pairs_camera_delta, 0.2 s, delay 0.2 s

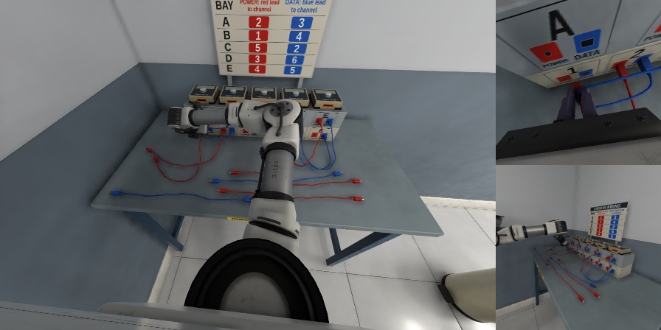R -213 -156 781, 10 0 99, 99 8 -10, 13. Base. Head 5 50. Camera 544, 0 -64 -76

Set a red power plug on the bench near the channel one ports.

position x=-23 y=+5 z=+0 rotation rx=-0.5 ry=-2.8 rz=-1.3 grip=-13 | base forward=+0 left=+0 turn_left=+0.0
